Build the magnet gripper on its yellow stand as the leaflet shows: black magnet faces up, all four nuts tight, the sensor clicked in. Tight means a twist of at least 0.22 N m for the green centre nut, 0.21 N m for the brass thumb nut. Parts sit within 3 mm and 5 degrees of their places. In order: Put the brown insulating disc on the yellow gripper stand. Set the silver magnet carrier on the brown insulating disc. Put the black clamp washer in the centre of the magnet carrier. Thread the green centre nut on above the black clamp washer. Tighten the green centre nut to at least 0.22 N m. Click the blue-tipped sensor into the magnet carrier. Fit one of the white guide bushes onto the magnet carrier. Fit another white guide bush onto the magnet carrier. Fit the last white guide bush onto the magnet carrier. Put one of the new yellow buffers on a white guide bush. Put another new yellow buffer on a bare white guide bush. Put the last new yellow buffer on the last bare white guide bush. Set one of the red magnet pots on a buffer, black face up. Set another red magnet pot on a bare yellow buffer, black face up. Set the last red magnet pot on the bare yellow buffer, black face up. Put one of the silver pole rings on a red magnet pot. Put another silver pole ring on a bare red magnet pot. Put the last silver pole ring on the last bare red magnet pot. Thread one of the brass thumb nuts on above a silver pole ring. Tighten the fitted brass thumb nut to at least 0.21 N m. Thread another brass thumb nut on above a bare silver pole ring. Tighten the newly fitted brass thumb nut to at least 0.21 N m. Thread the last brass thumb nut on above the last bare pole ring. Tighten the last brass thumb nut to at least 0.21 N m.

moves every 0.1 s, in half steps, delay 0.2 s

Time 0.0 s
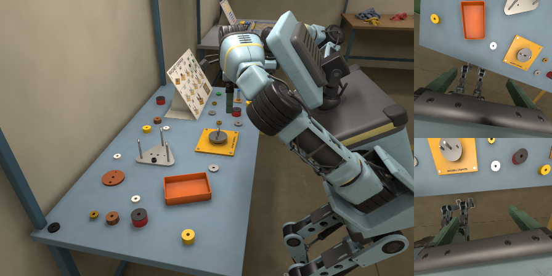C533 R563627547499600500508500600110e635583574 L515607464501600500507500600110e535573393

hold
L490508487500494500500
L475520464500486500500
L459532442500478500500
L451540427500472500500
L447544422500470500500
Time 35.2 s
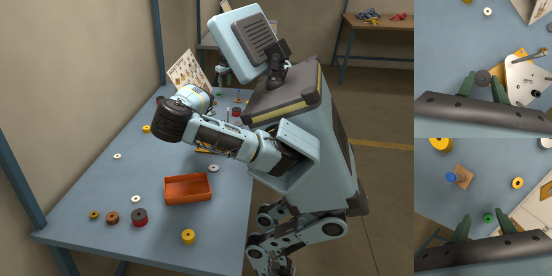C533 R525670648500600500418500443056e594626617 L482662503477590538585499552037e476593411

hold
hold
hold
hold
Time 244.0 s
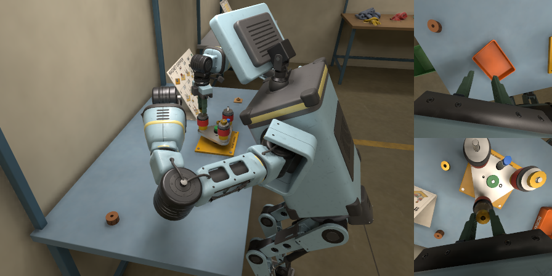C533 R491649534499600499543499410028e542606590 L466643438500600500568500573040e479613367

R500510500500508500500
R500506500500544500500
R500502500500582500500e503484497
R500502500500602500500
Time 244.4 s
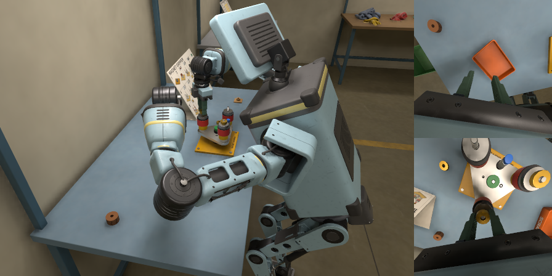C533 R491651534500600499537499407028e542607591 L466643438500600500568500573040e479613367

R500502500500606500500
R500502500500606500500e504484498
R500502500500606500500
R500502500500606500500e502480494
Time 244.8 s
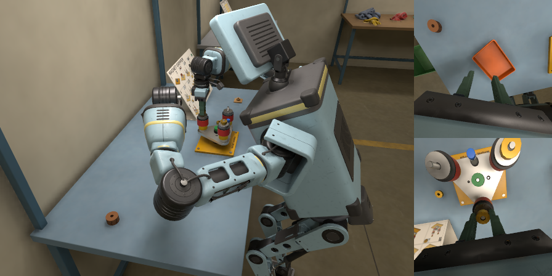C533 R491651533499600499463499407028e543604590 L466643438500600500568500573040e479614367

R500502500498606499500
R500502500498606499500
R500502500500606500500e504482495
R500502500500606500500
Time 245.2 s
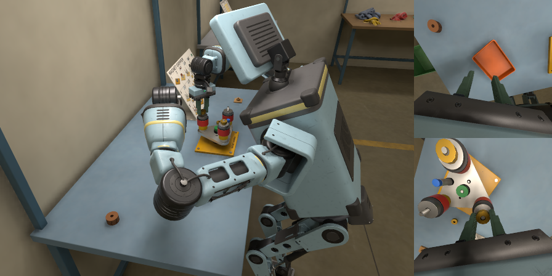C533 R491651533499600499412499452028e544601590 L466643438500600500568500573040e479613367

R500502500498606499500e505478494 L500500500
R500500500498606499500
R500500500498606499500
R500500500498606499500e505480494
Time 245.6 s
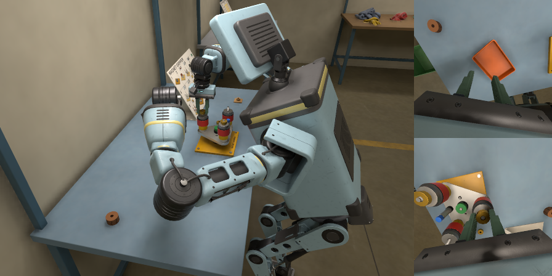C533 R491651533499600499405499530028e545597589 L466643438500600500568500573040e479614367

R500500500498606499500
R500500500498606499500e506476492
R499500502498606499500
R499500502498606499500e508476491
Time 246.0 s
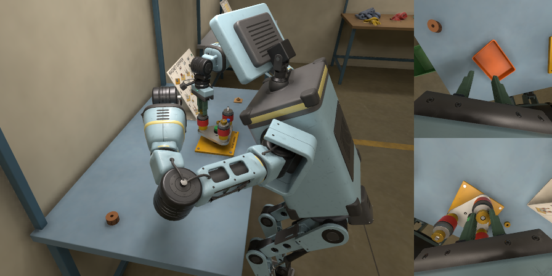C533 R491651533499600500464500593028e546591587 L466643438500600500568500573040e479613367

R500500503498608499500
R500500503498606499500e509474489
R500500503498606499500
R500500503500608500500
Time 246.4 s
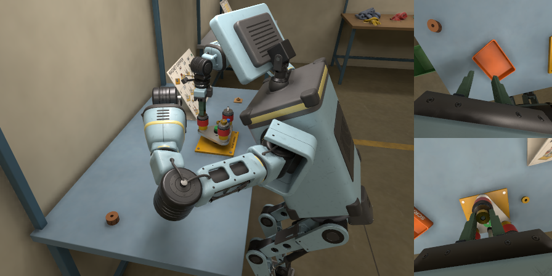C533 R491651533499600500532501595028e547587585 L466643438500600500568500573040e479614367

R500500503500606500500e508470483
R500500503500602500500
R500500503500602500500e503488493
R500500503500604500500
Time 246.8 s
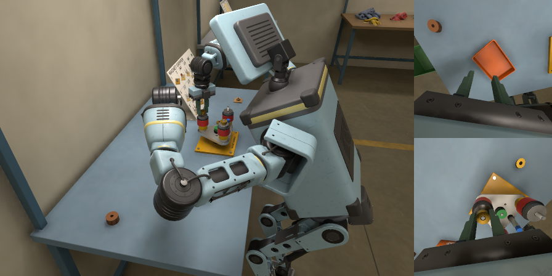C533 R491652533499600499594501534028e549580581 L466643438500600500568500573040e479614367

R500500503500600500510
R500500503501564498508
R500500500500520500500
R501498498500464500500e495528522
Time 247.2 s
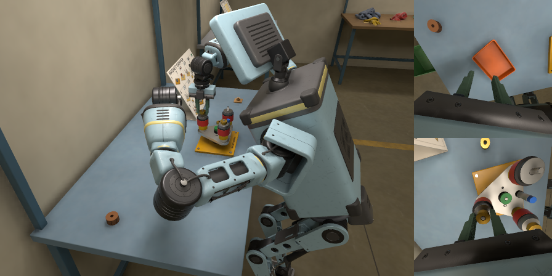C533 R491652534499600499593500463038e550577580 L466643438500600500568500573040e479614367

R501498498500418500500
R499502502500396500500
R497500500500390500500
R498500499500392500500e493526512
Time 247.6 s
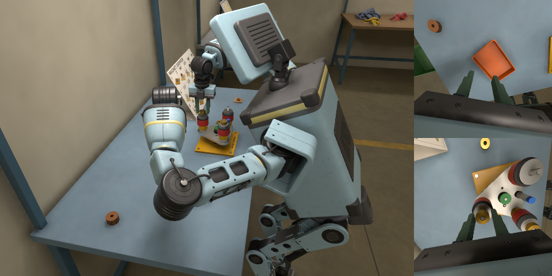C533 R491651533500600499599500488036e549582583 L466643438500600500568500573040e479614367

R501500498500392500500
R501500498500392500500e494524511
R500500500500392500500
R500500500500392500500e494522508
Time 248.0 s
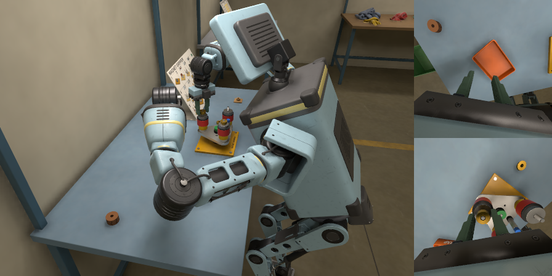C533 R491651533500600499577501564036e547589586 L466643438500600500568500573040e479614367

R500502500500392500500
R500500500500392500500e493520505
R500500500500392500500
R500500500500392500500e496516505
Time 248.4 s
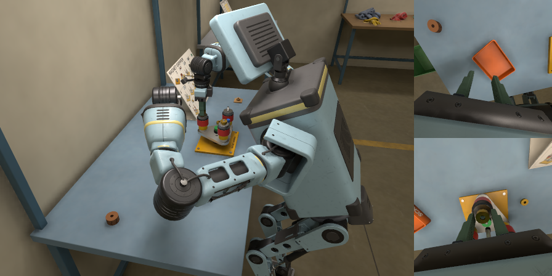C533 R491651534499600499496500600036e545595588 L466643438500600500568500573040e479614367

R500502500500390500500
R498500499500392500500
R498500499500392500500e495518503
R500500500500392500500
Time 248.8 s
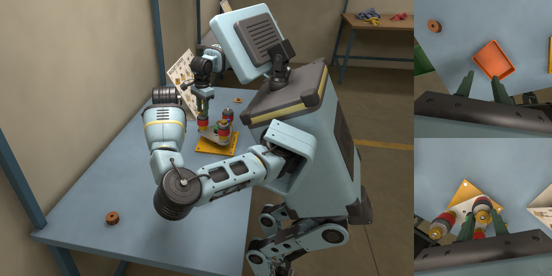C533 R491651533500600499424500565036e544600589 L466643438500600500568500573040e479614367

R500500500500392500500e500506503
R500500500500392500500
R500498500499392502500e500506503
R500500500499392502500
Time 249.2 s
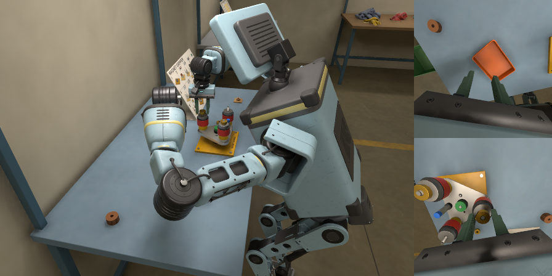C533 R491651534500600499400500490036e543602590 L466643438500600500568500573040e479614367

R500502500500392500500
R500502500500392500500e496516502
R500500500502396501481
R500498500502432501500
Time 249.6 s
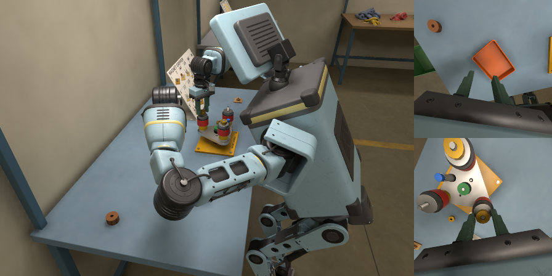C533 R491652533500600499439499421036e543605590 L466643438500600500568500573040e479614367

R501500498500474500500
hold
hold
R500500500
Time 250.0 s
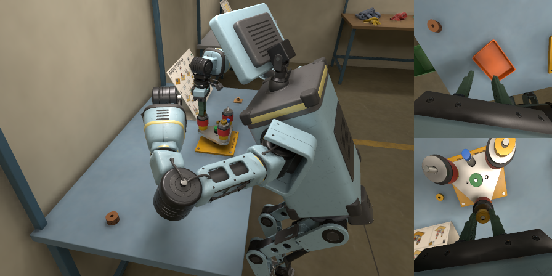C533 R491651534499600500475499403029e542607590 L466643438500600500568500573040e479614367

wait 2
R500500500500544500500
R500500500500590500500e503484497
R500500500500608500500
R500500500500610500500e504484498
R500500500498608499500
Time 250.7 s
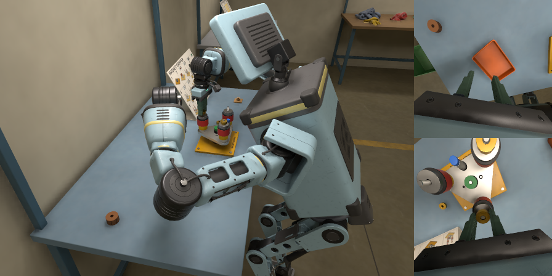C533 R491651534499600500445499416029e543605590 L466643438500600500568500573040e479614367

R500500500500608500500e505480497
R500500500500608500500
R500500500500608500500e505480497
R500500500500608500500
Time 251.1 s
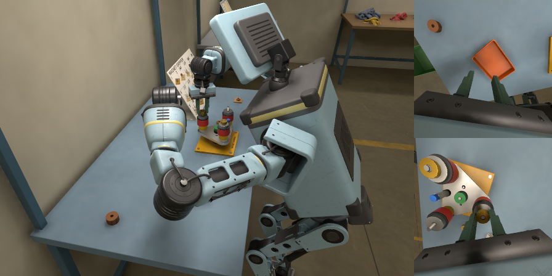C533 R491651534499600500400499493029e544601590 L466643438500600500568500573040e479614367

R500500500500608500500e508476496
R500500500500610500500
R500500500500608500500
R500500500500608500500e503480493
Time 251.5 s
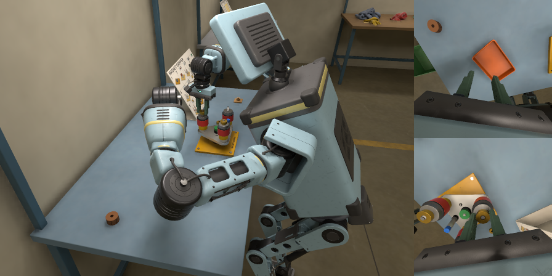C533 R491651533499600499426500567029e545596589 L466643438500600500568500573040e479614367

R500500500500608500500
R499500502500610500500e508476493
R499500502500608500500
R499500502500608500500e508474491
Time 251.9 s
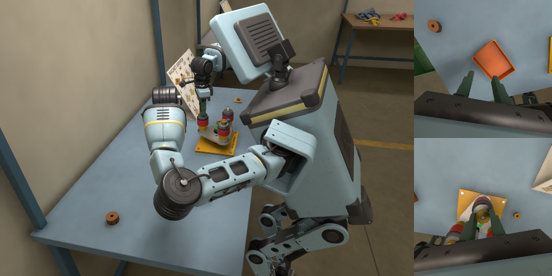C533 R491652533499600500499500600029e546592587 L466643438500600500568500573040e479614367

R499500502500608500500
R499500502500608500500e507472488
R500500503500610500500
R500500503500610500500e508472486
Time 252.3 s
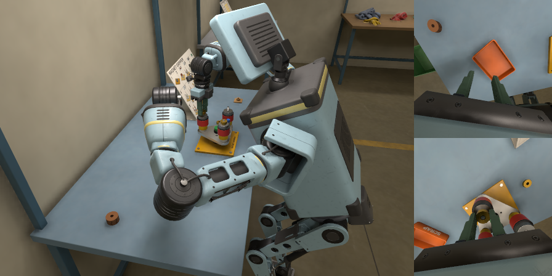C533 R491652533499600500564501577029e547588586 L466643438500600500568500573040e479614367

R500500503500608500500
R500500503500608500500e509470482
R500500503500600500510
R500500503500564500508
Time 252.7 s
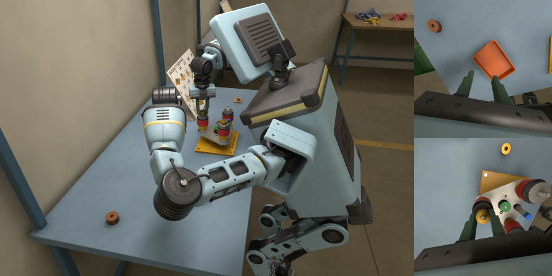C533 R491652533499600499600501506029e549582583 L466643438500600500568500573040e479614367

hold
hold
R500502500500492500500
R500502500500454500500e492530519
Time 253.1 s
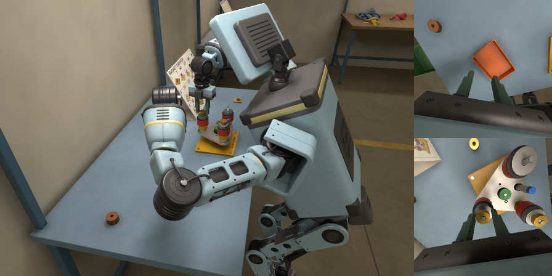C533 R491652534499600499591500458037e550578580 L466643438500600500568500573040e479614367

R500500500500412500500
R500500500500394500500
R498500499500390500500e492528514
R500500497500388500500
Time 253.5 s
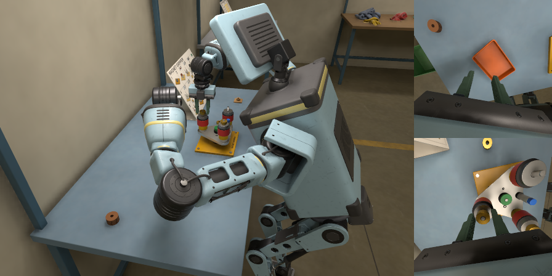C533 R491652534499600499600501491037e548583584 L466643438500600500568500573040e479614367

R500500500500388500500e494524511
R502502501500390500500
R500500500500390500500
R500500500500388500500e494522508
